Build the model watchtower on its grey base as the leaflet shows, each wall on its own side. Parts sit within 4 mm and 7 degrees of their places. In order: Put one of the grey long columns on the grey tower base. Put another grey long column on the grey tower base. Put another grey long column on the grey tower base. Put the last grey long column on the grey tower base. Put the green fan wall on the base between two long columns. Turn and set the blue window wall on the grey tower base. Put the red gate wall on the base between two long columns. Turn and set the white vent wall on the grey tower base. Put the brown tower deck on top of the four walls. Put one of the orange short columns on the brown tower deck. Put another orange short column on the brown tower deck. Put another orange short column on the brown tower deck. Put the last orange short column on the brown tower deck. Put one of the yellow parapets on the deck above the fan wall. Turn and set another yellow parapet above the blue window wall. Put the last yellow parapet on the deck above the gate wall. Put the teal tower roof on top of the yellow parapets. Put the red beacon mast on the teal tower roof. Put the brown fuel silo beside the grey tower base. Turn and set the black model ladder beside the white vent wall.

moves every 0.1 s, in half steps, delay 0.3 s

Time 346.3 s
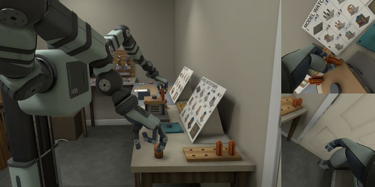C513 R505571382500600500598500479044t513511605i520568606m505568605r492534556e451484341 L535580586501600498400501502009t513477604i513447605m505463559r492466553e476486552

L497504500
hold
hold
Lt500498500i500502500
L497496497t500499500i500501500
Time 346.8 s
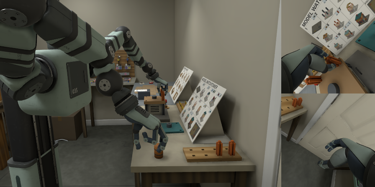C513 R505571382500600500598500479044t513511605i520568606m505568605r492534556e451484341 L535582586501600498400501502009t513477604i513447605m505463559r492466553e477487553

Lt500501500i500499500
hold
Lt500501500i500499500
Lt500501500i500499500
L497496500t500503500i500497500
L497490500t500504500i500494500m500500501r500500501
L497474497t500503500m500500502
L497456497r500500502
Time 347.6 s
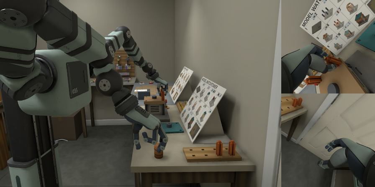C513 R505571382500600500598500479044t513511605i520568606m505568605r492534556e451484341 L535581586501600498400501502011t512479605i513446605m505463559r492466553e477487552

L499432496e503466472
L502418487m500500501e505456462
L511434456i500499500
L521462427
L527492407m500500501
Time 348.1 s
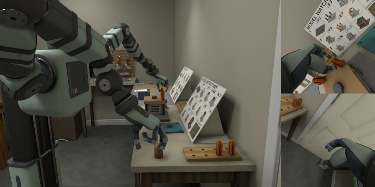C513 R505571382500600500598500479044t513511605i520568606m505568605r492534556e451484341 L535572586501600498400501502018t512482605i513440605m505463561r492466555e476482549

L530510401
L530516401
L527518401
L527516401
L528516400501500501500
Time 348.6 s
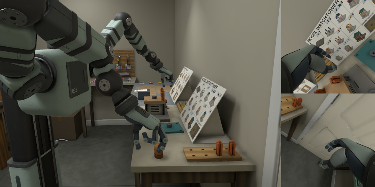C513 R505571381500600500598500479044t513511605i520568606m505568605r492534556e451484342 L542564566501600498400501502018t512482605i513439605m505463562r492466555e480471534

L530516401
L530516401501500499500
L530516401
L530516401e521508444
L528516403e521510447
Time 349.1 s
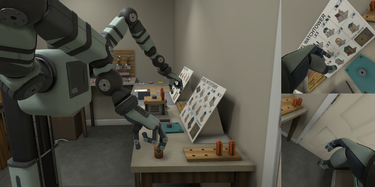C513 R505571382500600500598500479044t513511605i520568606m505568605r492534556e451483342 L550569540500600498400500501018t512482605i513439605m505463563r492466555e488469518

L528516403e521514441
L530516401
L530518401
L528516403
L528516403
